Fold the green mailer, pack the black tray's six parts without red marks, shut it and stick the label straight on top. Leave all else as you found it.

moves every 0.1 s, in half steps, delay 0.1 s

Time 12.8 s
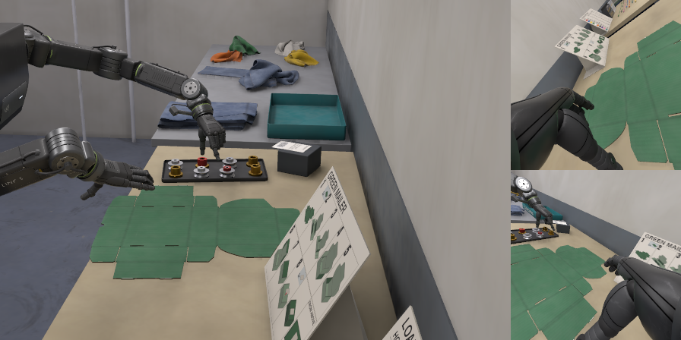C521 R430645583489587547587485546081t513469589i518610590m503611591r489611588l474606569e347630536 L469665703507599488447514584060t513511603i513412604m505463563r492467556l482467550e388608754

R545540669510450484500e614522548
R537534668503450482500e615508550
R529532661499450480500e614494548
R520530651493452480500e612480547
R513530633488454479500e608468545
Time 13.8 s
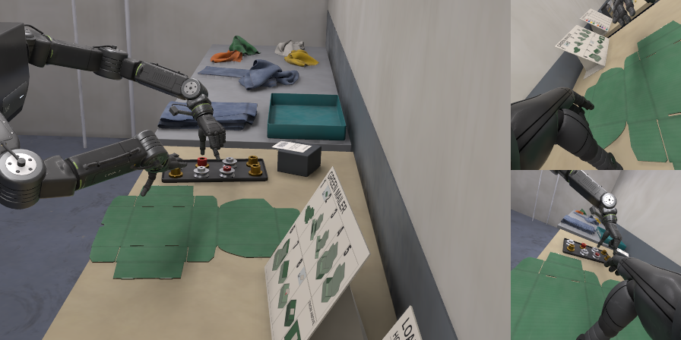C521 R441661638484594529534478591081t513469589i518610590m503611591r489611588l474606569e389622554 L469665703507599488447514584060t513511603i513412604m505463563r492467556l482467550e388608754

R515528518471474478500e556442529
R517524504475478479500e548444525
R517520496476480481500e539448522
R518516490479484484500e532454520
R517512489481488487500e525464518
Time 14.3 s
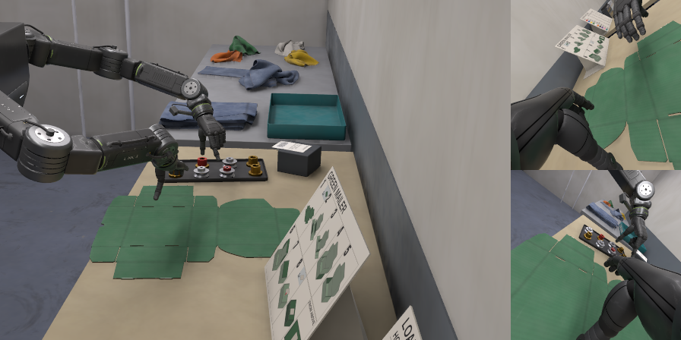C521 R445667640494599509516492598081t513469589i518610590m503611591r489611588l474606569e398611559 L469665703507599488447514584060t513511603i513412604m505463563r492467556l482467550e388608754

R514508488487492490500e519472513
R508504491489494493500e512480508
R503502495
hold
hold
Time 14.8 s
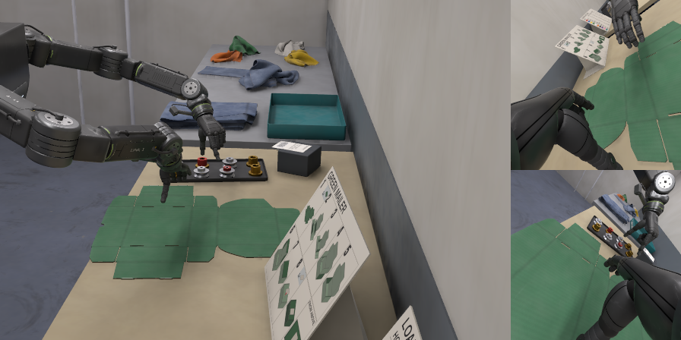C521 R448669638500600500510500600081t513469589i518610590m503611591r489611588l474606569e401607560 L469665703507599488447514584060t513511603i513412604m505463563r492467556l482467550e388608754

hold
hold
hold
R496496498
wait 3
R497528500 L497528500t500498501i500502501
R497558500502500499500 L497556500t500493501i500507500
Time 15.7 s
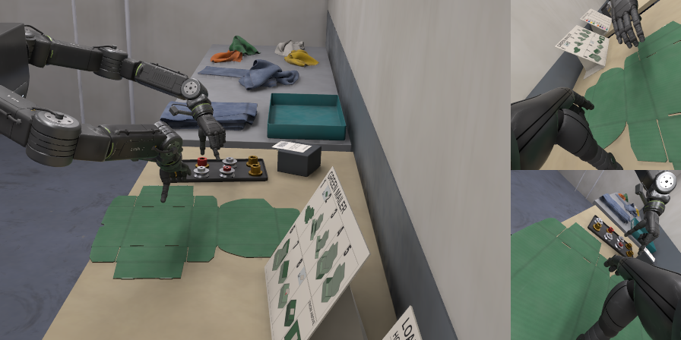C521 R448669638500600500510500600081t513469589i518610590m503611591r489611588l474606569e401607560 L469665703507599488447514584060t513511603i513412604m505463563r492467556l482467550e388609754

R494580500 L497580500t500490499i500512494
R496582498 L497582500t500488494i500512489
R496560498 L496560498i500511487
L496534498i500503494
R497512500 Li500503496
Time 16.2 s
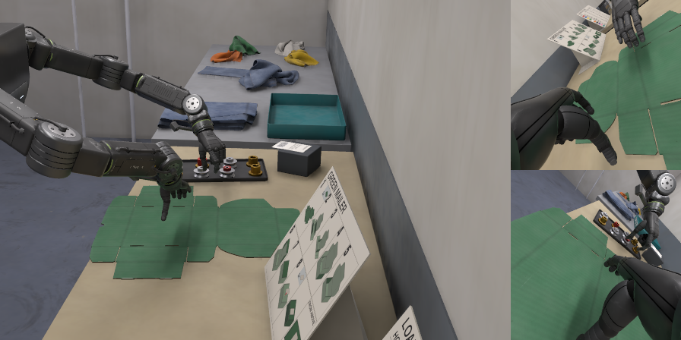C521 R447683638500600500510500600081t513469589i518610590m503611591r489611588l474606569e400615563 L469679703507599488447514584031t516491604i513431593m505463563r492467556l482467550e388616750

Lt499504490i500501499
Lt499500488
hold
Lt500496495
R496518498 L497508500t500499500i500502499
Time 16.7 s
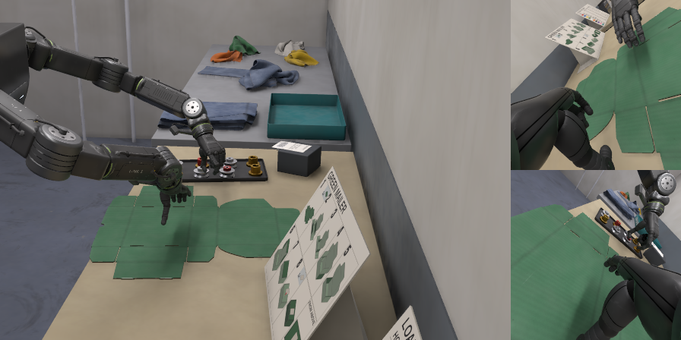C521 R448684638500600500510500600081t513469589i518610590m503611591r489611588l474606569e399615563 L469680703507599488447514584032t513492592i513432592m505463563r492467556l482467550e388617749

R493556498e498526520 L494528500t500496501i501505499m500500498r500499499l500500499e506510485
R493582498e495540528 L493550498t500499499i500500499m500500499r500499500l501500500
R495586497e493544532 L493562498t500499498i500498501
R496576498e492542531 L493568498t500500498m500500501
R496564498e493538529 L495568497
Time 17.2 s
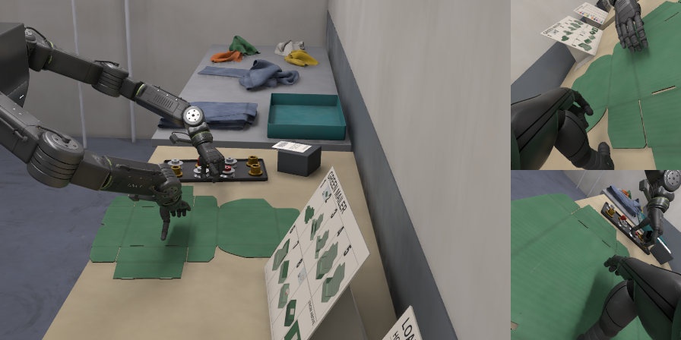C521 R447697637500600500510500600081t513469589i518610590m503611591r489611588l474606569e398622568 L469690703507599488447514584029t513490591i513432592m505463562r492466556l483467550e388621746

R497548500 L495562494
R497528500 L496548493
R496524498 L499532493
R496524498m500497502 L502518490
Rm500497503 L502508487
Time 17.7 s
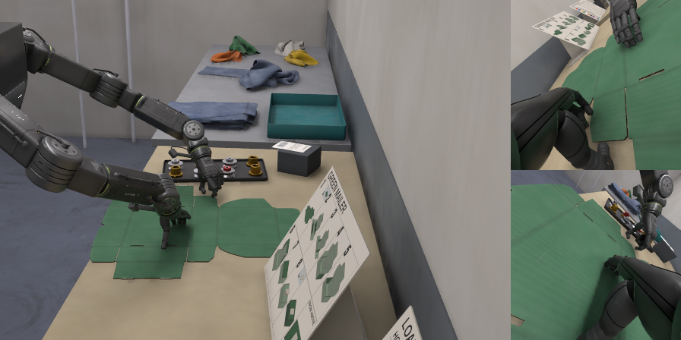C521 R447701637501600501510499599081t513468588i518611589m504613588r489611588l474606569e398624570 L468699702507599488447514584029t513489591i513432592m505463562r492466556l483467550e390626739

Rt500501501m500496504 L502502487
L502500487
Ri500499501m500495505 L502500490
hold
Rm500494506 L502498493t501498499
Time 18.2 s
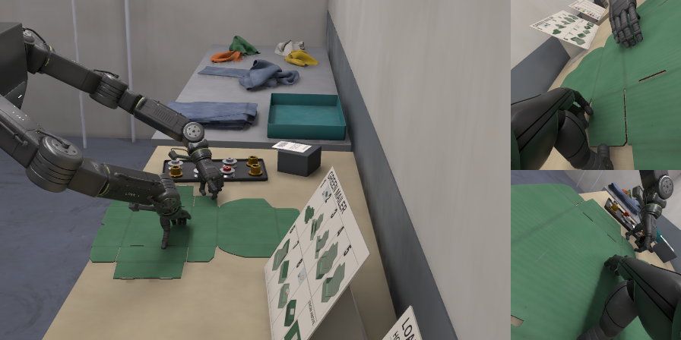C521 R447701638501600501510499599081t513468588i518610589m504613588r489611588l474606569e398624570 L468699701507599488447514584031t512491591i513432592m505463562r492466556l483467550e390627738

Rt499501502 L500490494495500497500
Rm499493506 L500478497483500489500
Rt499502502i499499501m499493507 L500462494477500485500t502497499
L501448489480500488500
Rm499492507 L502440477t503496498
L503436466
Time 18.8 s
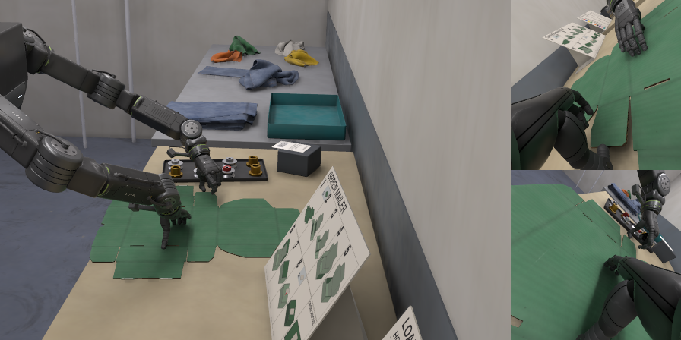C521 R447700638501600502510498599081t513468588i518610590m503613590r489611588l474606569e398624570 L468693700514597478449526582031t512491591i513432592m505463562r492466556l483467550e386627744

L503448466t503496498
Rm499491506 L502468472497500500500
hold
Rt500502503m500491507
Rm500490507 Lt501500500
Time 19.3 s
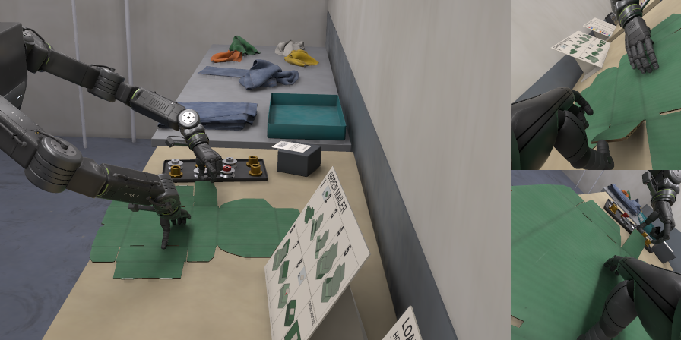C521 R447700638501600502510498599081t513468588i517610590m503612590r489611588l474606569e398624570 L468684696514596477449527581027t514487590i513432592m505463562r492466556l483467550e386624746

Rt500503503 Lt501501500
L502504496t500501500
Ri501500500m500489507 L501498504t500501500e500492506
L500498516t500501500
L500528534
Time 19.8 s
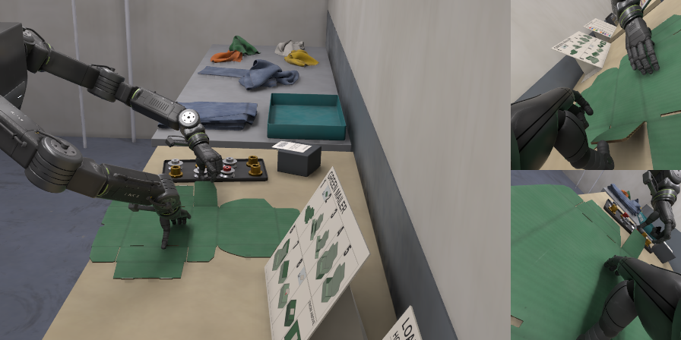C521 R447700638501600502510498599081t513468588i518610590m504612590r489611588l474606569e398624570 L468684696514596477449527582028t514488590i513432592m505463562r492466556l483467550e386623747

Rm499488507 L500564547
Rt499503504 L501584536507500505500t499501500
L500578513516500510500
Rm499487507 L502554487520500512500
Rt499504504i499500500 L502528475520498512500
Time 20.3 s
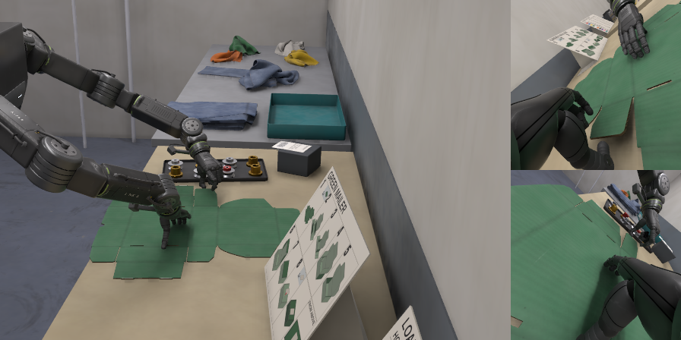C521 R447700638501600502510498599081t513468588i518610590m504612590r489611588l474606569e398624570 L468696702511597481448523583029t513489590i513432592m505463562r492466556l483467550e388628740

L504500473
L502482477
Rm499486508 L502474477
Ri500500499m499486507 L501472473e510478512
L502462462
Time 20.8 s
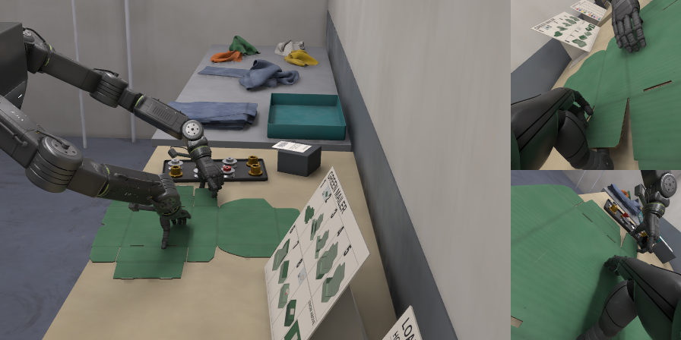C521 R447700638501600502510498599081t513468588i517610590m503612590r489611588l474606569e398624570 L468695697508599488447514583029t513489590i513432592m505463562r492466556l483467550e390625740

Rt499505504 L504450452
Rm499485507 L504448442
Ri500500501m499485508 L503454432
L502468425
Rt499505505 L504482421
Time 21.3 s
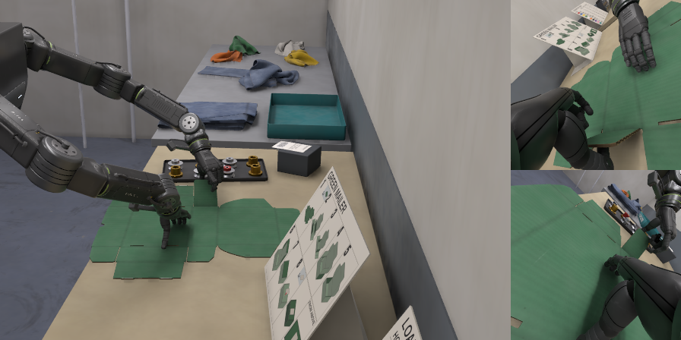C521 R447700638501600502510498599081t513468588i517610589m503612590r489611588l474606569e398624570 L469686686508599488447514583029t513489591i513432592m505463562r492466556l483467550e393619740

Rm499484509 L504498421
L504514421
L503532426
L503546435t501500500e515522437
Rt499506505m499483509 L503558448
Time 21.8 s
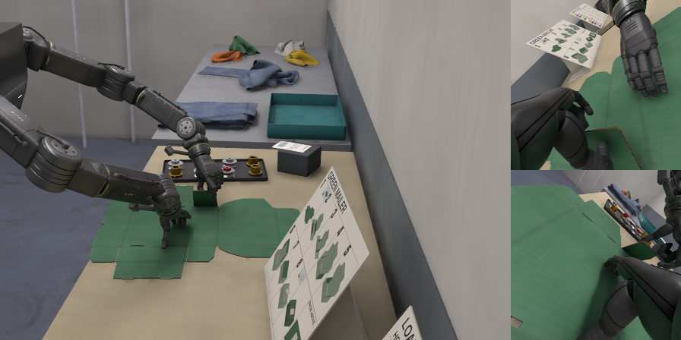C521 R447700638501600502510498599081t513468588i517610590m503612590r489611588l474606569e398624570 L469688671507599488447514584029t513489591i513432592m505463562r492466556l483467550e397621730

L502564459
Ri501500500 L501550473
Rm500482509 L502524490
L500476518
L500438544
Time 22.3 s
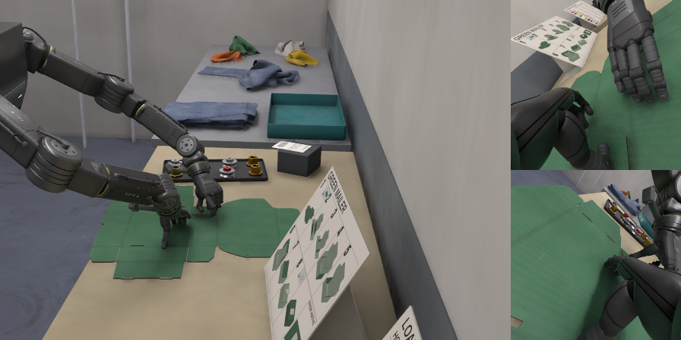C521 R447700638501600502510498599081t513468588i518610590m503612590r489611588l474606569e398624570 L469696664507599488447514584029t513489591i513432592m505463562r492466556l483467550e397625723

L498404557500498500500
Ri499500500m499481509 L491394557500494500500e495424596
L467406554501484502500e487412602
L438430550501474502500
L404464547500468503500
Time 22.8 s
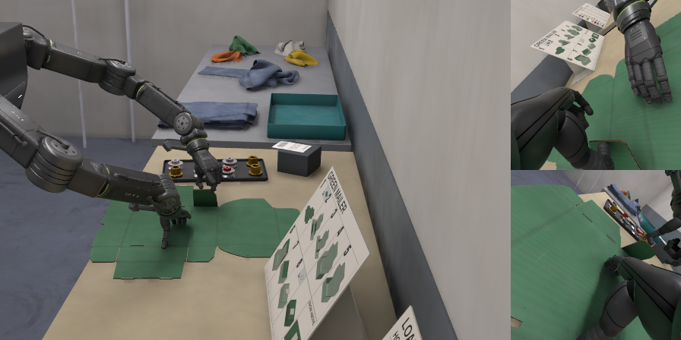C521 R447700638501600502510498599081t513468588i517610590m503612590r489611588l474606569e398624570 L467679675509599490443514581029t514489591i513432592m505463562r492466556l483467550e396610743

Rm499481509 L380490538497464503500
Rt499507506m499480509 L369508521497466503500
L368518504496468501500
L372522490497472500500
Rt499507506m500480509 L374526481499476498500
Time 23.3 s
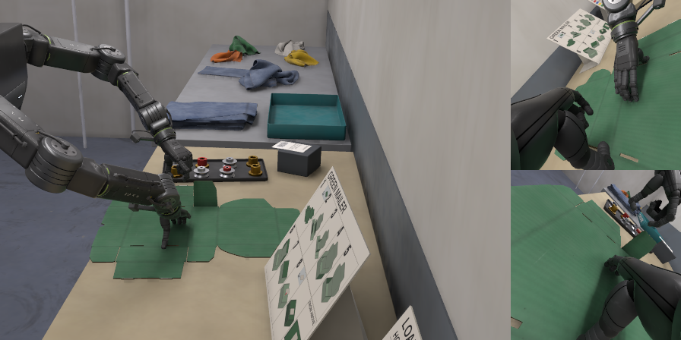C521 R447700638501600502510498599081t513468588i517610590m503612590r489611588l474606569e398624570 L443678680510599491425513565029t514489591i513432592m505463562r492466556l483467550e381614759

L374528475500478500500
L375532472500478500500
L375534469499480498500e442562499
Rm500479509 L377538465497480497500e444566490
L385544453494482492500e444574477
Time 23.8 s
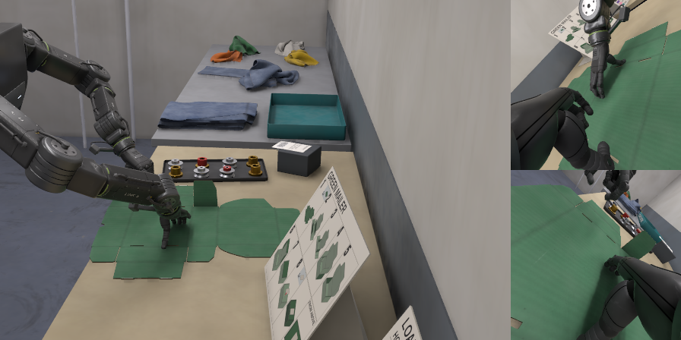C521 R447700638501600502510498599081t512468588i517610590m503612590r489611588l474606569e398624570 L417684675512599493416514553029t514489591i513432592m505463562r492466556l483467550e368627760

L398554447493486488500
L430566457493490488500
L464572476493496488500
L489562491494498490500
Rm500478509 L504546499496500493500
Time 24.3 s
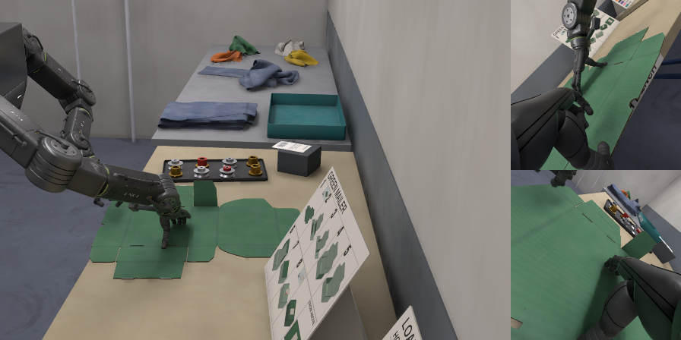C521 R447700638501600502510498599081t512468588i517610590m503611590r489611588l474606569e398624570 L401696667520597489414523545029t514489591i513432592m505463562r492466556l483467550e358640755

L518526500
L527510501
L527496501501500502500
Rm501478510 L523486502504500507500t499500500
Rt500508506 L521478500507500515500e538480499
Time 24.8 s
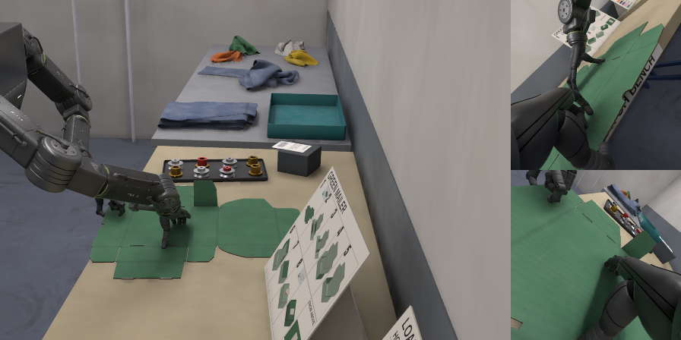C521 R447700638502600502510498599081t512468588i517610590m502611590r489611588l474606569e398624570 L404700667522597488414525545031t515491591i513432592m505463562r492466556l483467550e359640754

L520474499510500521500t497497499e547476497
L523474499509500516500t496496499
L530474498
Rt501508506m504478509 L541464499t496495498
L548454498t496494497
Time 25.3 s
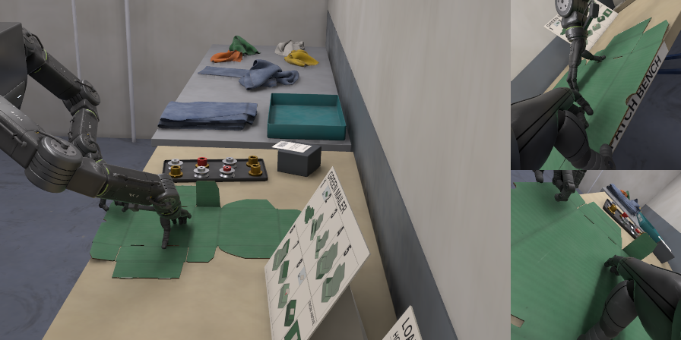C521 R447700638502600502511498599081t512468588i517610590m499611591r489611588l474606569e398624570 L406695668513599493412515546033t514493592i513432592m505463562r492466556l483467550e365636754

L543460498t496492497
Lt496491496
hold
Rm508479509 L516498497t497490495
Rt503507506 Lt497490495
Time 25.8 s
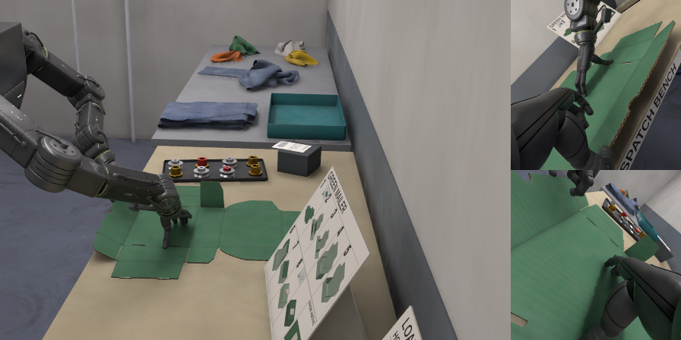C521 R447700638502600502511497599081t511469588i517610590m498610591r488611588l474606569e398624570 L411689668512599493412514546033t513493592i513432592m505463562r492466556l483467550e368634754

Rt504507506m509479508 Lt497490494
Rm510480508 Lt497490494
Rt505507506m510480508
Rt506507506m510481508
Rm511481508
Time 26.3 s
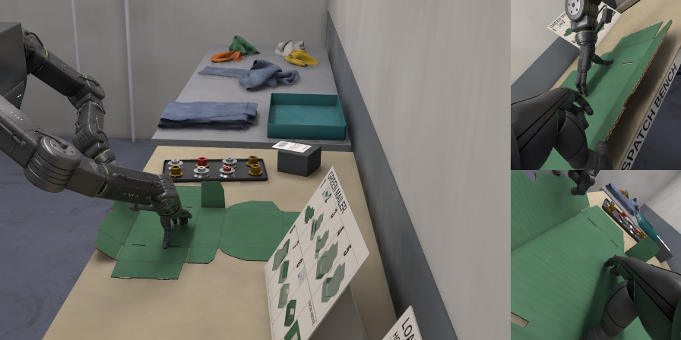C521 R448700638502600503511497599081t510469588i517610590m500609591r489611588l474606569e398625570 L411689668512599493412514546027t512487590i513432592m505463562r492466556l483467550e368634754

hold
Rt507507506m511482508 L523502496500502500500t499496497
Rm511482508 L559492502500508500500t499497497
L599482508502514499500
Rt508507506m509483507 L619484507500514497500t499498498e557456494
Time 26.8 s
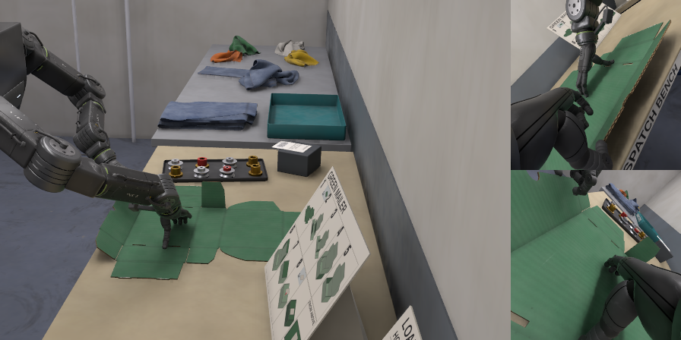C521 R447700638502600503511497599081t511469588i517610590m504608592r489611588l474606569e398625570 L414688669512599493413513548027t512487590i513432592m505463562r492466556l483467550e371631755

Rm508485507 L619496502e555466482
Rm507487507 L611520498t498498498e546484471
Rm507489507 L601540496e536502465
Rt504507506m506491506 L576546497t497497498
Rm506493506 L546536495499500498500t497497498
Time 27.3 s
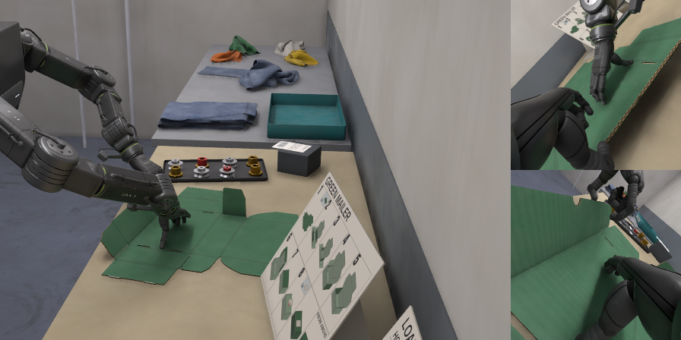C521 R447700637502600504511496599081t515469589i517610590m506604593r489611588l474606569e397625570 L432686670511599493416513552029t513489590i513432592m505463562r492466556l483467550e380626751

Rt502507506m506494506 L490510495
Rm506495505 L438490497
Rt499508506m506496505 L402498504t501497498
Rm505497505 L387506524497502497500t502501500
Rt496508506m505498505 L415514564496506495500t502504501
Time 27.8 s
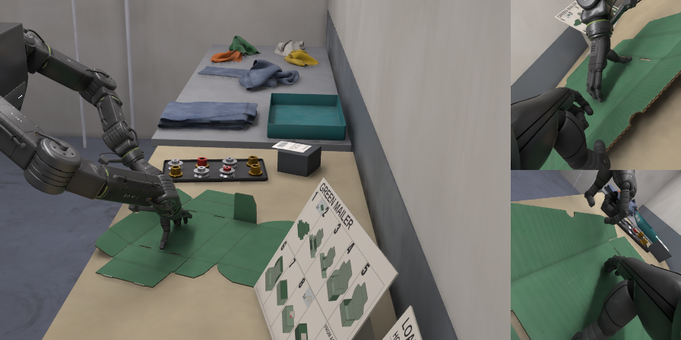C521 R448700637502600504512496599081t518468589i518610590m507606592r489611588l474606569e397624569 L425688669512599493416514552025t511485589i513432592m505463562r492466556l483467550e373629755

Rt495508506m504499504 L453510602495510494500e426452580
Rt495508506m504499504 L485506631494514492500
Rt495508506m503498504 L500504636494514492500
Rt495508506m503498503 L514500603496512495500
Rt494508506m502498503 L530496561499510498500
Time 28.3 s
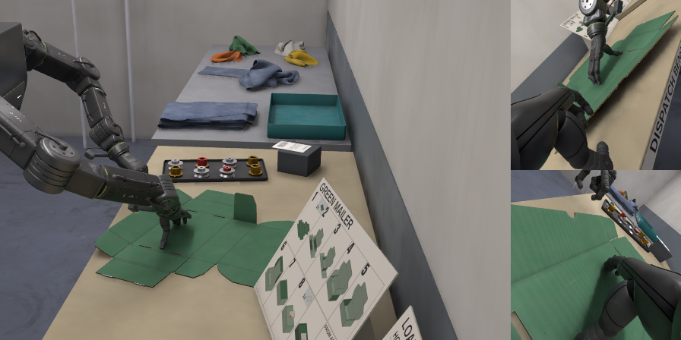C521 R447700637502600503512496599081t516468588i518610590m507609592r489611588l474606569e397624569 L417689691517598488421520558029t512489590i513432592m505463562r492466556l483467550e359618770

Rt494508507 L553482516501516502500
Rt494508507m501497504 L569470486503524503500
L570464456501532504500
Rt494509507m500496504 L564466436503534503500
L545474417504536505500
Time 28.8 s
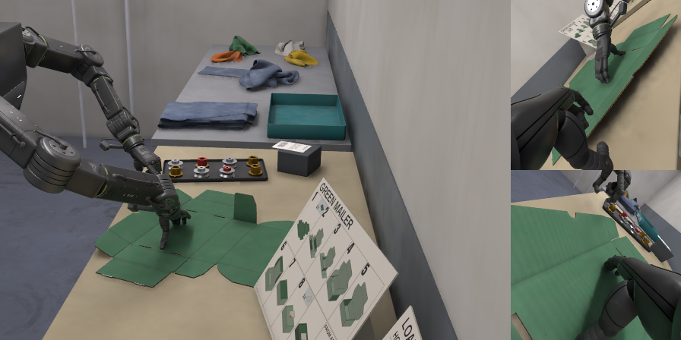C521 R447700637501600502511497599081t514468589i518610590m507612591r489611588l474606569e397624569 L427685691514598486430519569029t512489590i513432592m505463562r492466556l483467550e371610767

Rt493509507m499496504 L524486404505536503500e603456436
Rm499495504 L499500399505536503500e590472432
Rm498495504 L473512403505534503500
Rt492509507 L450524416505534503500
Rm497494505 L437530435503530503500
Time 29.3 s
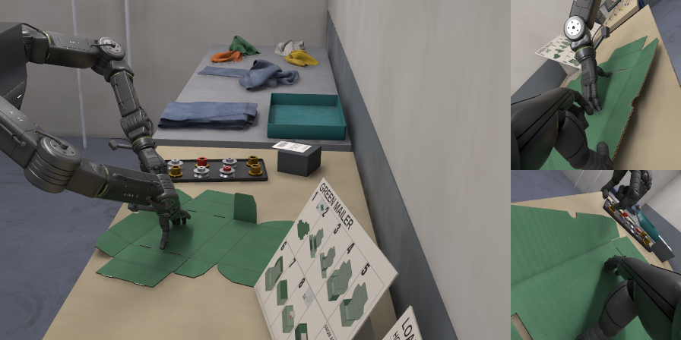C521 R447700637501600502511498599081t514468589i517610590m506612590r489611588l474606569e398624569 L428683672508599487449515585029t512489590i513432592m505463562r492466556l483467550e388605755

Rm497494505 L451526460501520502500
Rm497494505 L479514484
Rm497494505 L524494516498494501500
Rt492510507m497493505 L563476544497480500500
Rm496493505 L577462573497470500500
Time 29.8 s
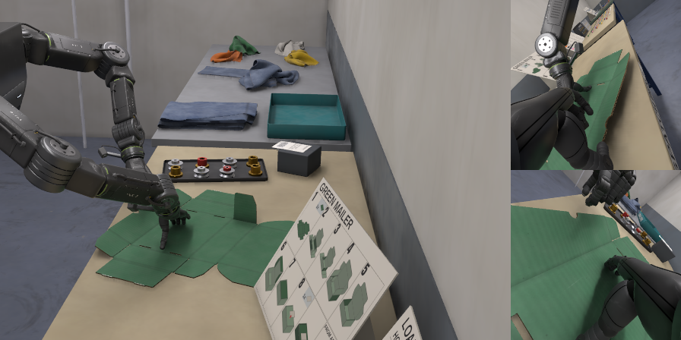C521 R447700637501600502511498599081t513468589i517610590m505612590r489611588l474606569e398624569 L423686667507599487457514589029t512489590i513432592m505463562r492466556l483467550e390606753

L571456594497466500500
L550456609500466500500
Ri501500500 L528462615501468502500
Rm496492506 L507482620503466503500
L488508620503462503500
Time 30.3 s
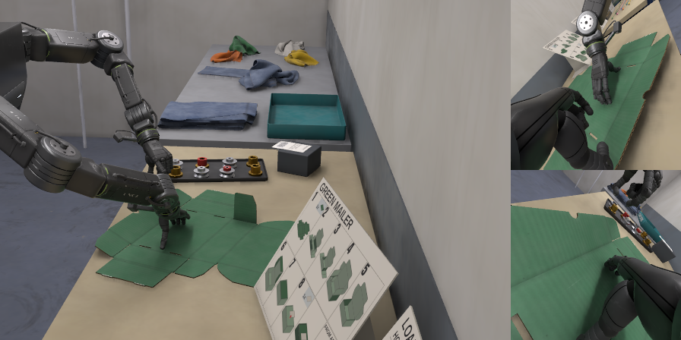C521 R446700637501600502511498599081t513468588i517610590m504612590r489611588l474606569e398624569 L434677686509599488438515577029t512489590i513432592m505463562r492466556l483467550e380598764

Rm496492506 L476536617501462502500
L469560612500464500500
L466574609500466500500
Rm496491506 L467576601503468500500
Rm496491507 L477556572503478500500
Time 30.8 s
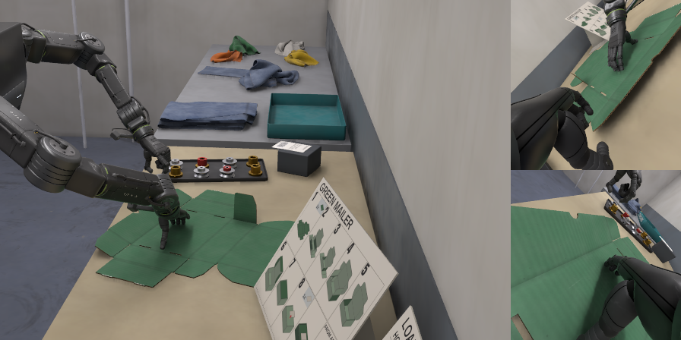C521 R446700637501600502510498599081t512468588i518611589m504612590r489611588l474606569e398624569 L428686709511599491420515558029t512489590i513432592m505463562r492466556l483467550e361606773

L488532539
hold
L503506503500498500500
hold
Rm496490507
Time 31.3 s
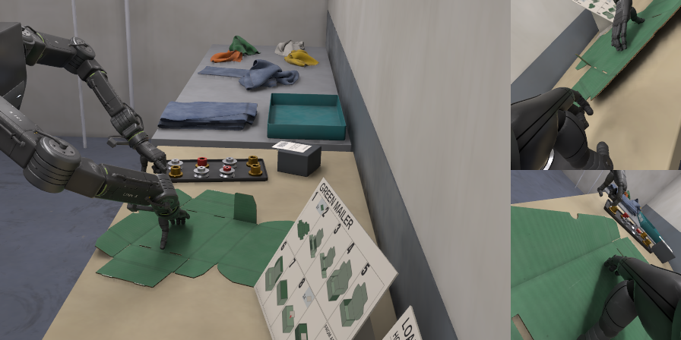C521 R446700637501600502510498599081t512468588i518610590m503612590r489611588l474606569e398624569 L425691716512599493416514552029t512489590i513432592m505463562r492466556l483467550e357608774

hold
Rt494510507 L516484494500502503500t501505504i499495504
L539452481502506506500t500510509i499489510e541456496
L567438462504510507500t500513512i500485512e574448482
L593454443506512508500t500515509i500485507e604456459
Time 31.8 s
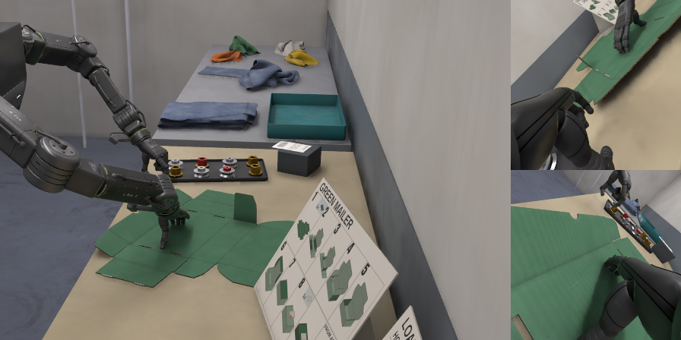C521 R446700637502600502510498599081t512468588i518610590m503611590r489611588l474606569e397624569 L430685714510599493417513554044t513498599i512420602m505463562r492466556l483467550e363604773

L608478430506514508500t501511504e626464436
Rm496489506 L616496421506514508500t500507501e638466412
L620504419506514508500e635466394
L622504418506512508500t499502500e624472383
Rm496489507 L623504420506512508500i501500500e604494378
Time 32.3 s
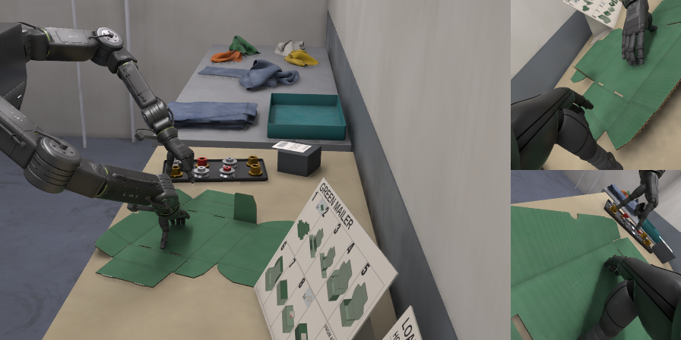C521 R446700637501600502510498599081t512468588i518610590m503611590r489611588l474606569e398624569 L452683699504600496422505563060t513510603i512411604m505463562r492466556l483467550e389596756

Rt494511507 L624504417508512506500e580526381
L609514424505510506500e556558393
L583532440501508504500e536570407
R500522500 L553552461500506503500
R500516500 L529562481
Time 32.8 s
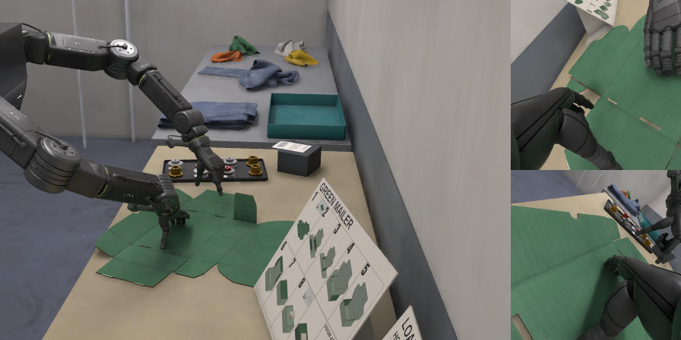C521 R446700637501600502510498599081t513468588i518610590m503611590r489611588l474606569e398624569 L472686685499600500427500568061t512511603i513411604m505463562r492466556l483467550e401606735

R500512500 L510570494
Rm496488507 L503570500
L495558504500498500500
R496514501496496501500t496510507 L490536506500496500500
R493514501496492501500m498488507 L482518510502492499500
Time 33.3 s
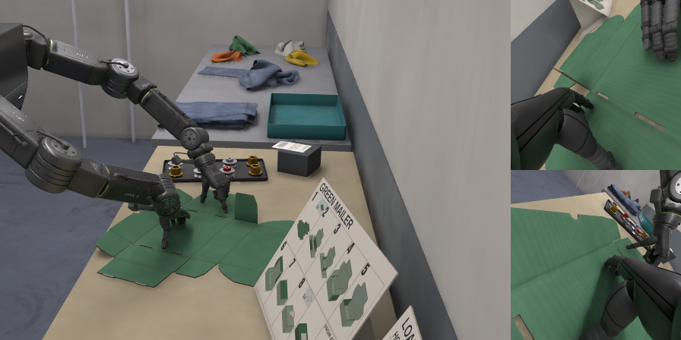C521 R446700637501600502510498600081t511470589i518610590m501611591r489611588l474606569e398624569 L473697684499600499427500568062t512511603i513410603m505463562r492466556l483467550e400615729

R490514503497488503500t497509507 L469514516502488499500
R488514505497484503500m500487507 L457514520500484500500t503500500i500502501
R482514507497480503500t498508506 L447516527498480501500e504450533
R480514507497478503500m503487506 L437516527497480503500t506503500i500504502e497460537
R478514505497476503500t499508506m505487506 L430516525497478503500i500505502e475492555
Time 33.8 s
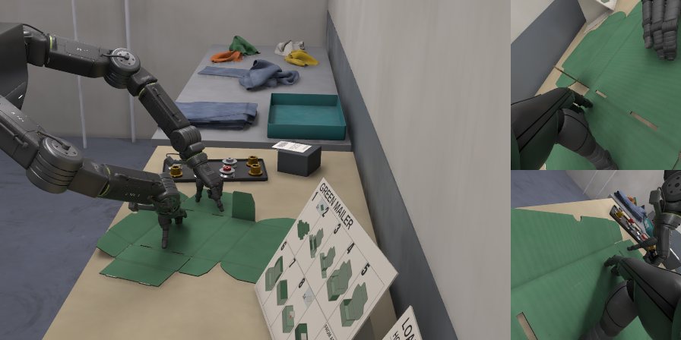C521 R445700638501600502500498600081t510470589i518610590m498612591r488611588l474606569e398624570 L467697687500600501420500560059t508507604i513408603m505463562r492466556l483467550e401606735

R478514505497474503500 L428516524497478503500t508505499
R478514505497474500500t500507506m505487506 L430516522497476500500t509505499i501506502
R477514507497474500500t501507506 L436514523499476498500t510505498
R478514508496474501500m504487506 L436514523499474498500t510505499
R480514507497474503500m505487506 L439514520499476498500t510504499i502506503
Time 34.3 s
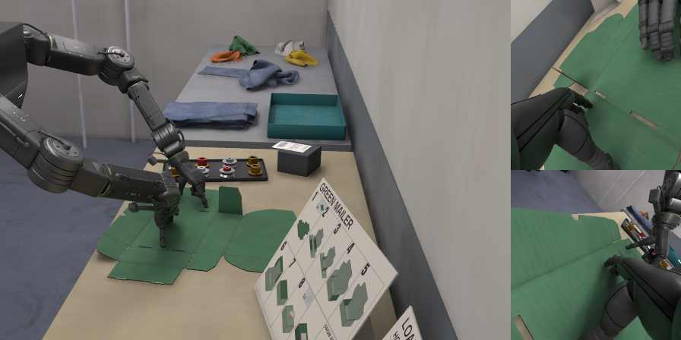C521 R441700640501600502483498599081t512469589i518610590m500610591r489611588l474606569e398625572 L454697691500600501412499547062t511511603i512408603m505463562r492466556l483467550e392611748

R480514507497476503500t501508506 L440514519497476500500i501507503
R481514505496478501500m506488506 L443512516498478501500t508502499i501508503
R481514505496480501500 L446512514498480501500t508502499
R484514506496482501500 L455512512500482500500
R485514504496484501500m506488505 L464512510500486500500t505499500i500508502
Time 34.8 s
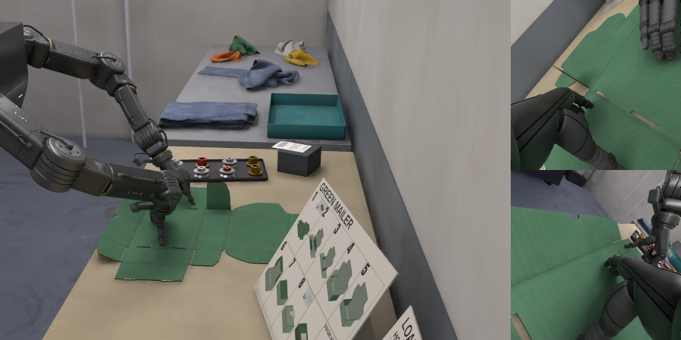C521 R438700641501600503470498595081t513469589i518610590m502610591r489611588l474606569e399626574 L444697694500600500406500534065t516514602i513410603m505463562r492466556l483467550e383616755

L472512508500490500500
Rt498508506 Lt504498501
Rm506489506 Lt504497501i500509503
Lt503496501
Rm506490506 Lt502496501i499510503
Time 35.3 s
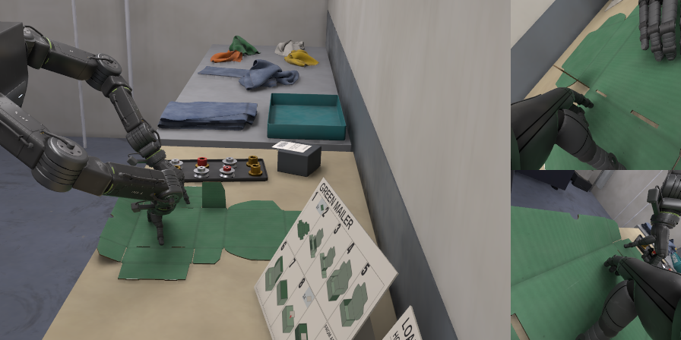C521 R438700642500600502467498594081t514469589i518610590m503610591r489611588l474606569e399626575 L441697694500600499405500530064t516513602i514409603m505463562r492466556l483467550e381617756

Rt497508506 Lt501496501
R496510498 L494506502t499494502i499509502
R503486495496504501500m506490506 L490472501t498490502i500510502e503480510
R514464491496514501500e508474478 L483438496500500500500t498487499i500515495
R527462485497528500500e507472474 L462430474498504494500t498486494i500516488
R537472482499538498500t500499500m501501500 L435444450495510488500t499488488i500511487
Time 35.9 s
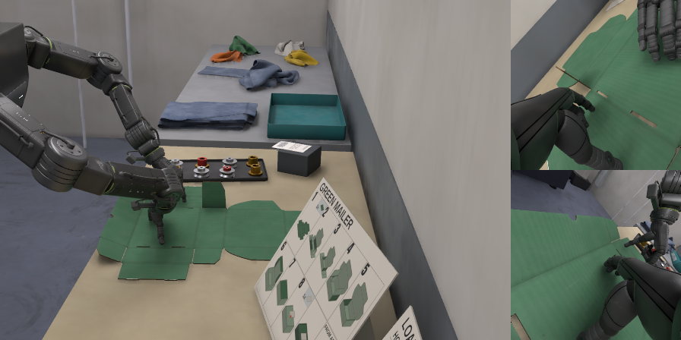C521 R439698641500600501471499596081t511475594i519610590m508602596r489611588l474606569e400623572 L440692694500600499405501530045t514501603i513424602m505463562r492466556l483467550e381613759

R542486478499544498500t501494496m499508496 L412468433493514485500t500488493i500504499
R546496477500548500500t501493495m498509495 L400484425491516484500t500485497i501510500m500500498r500500498l500500498
R547506479500548500500 L399492420490518482500t499501498i500501498m500501500r500501500l499500500
R544518481500544500500t501498498m497503498 L399496420492518481500t500501499i500498499
R531538487502530499500 L399498420492518481500t501494497i502507495m500500499r500500499l500500499e480552483
